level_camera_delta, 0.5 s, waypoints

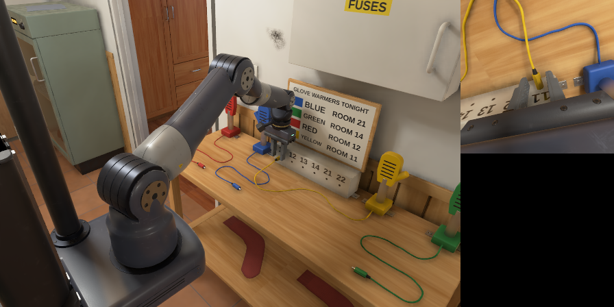R 176 642 1034, 0 100 0, -68 0 74, 32. Base. Camera 699, 0 52 85, 100 1 0

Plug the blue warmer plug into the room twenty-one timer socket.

R440473453500554500500
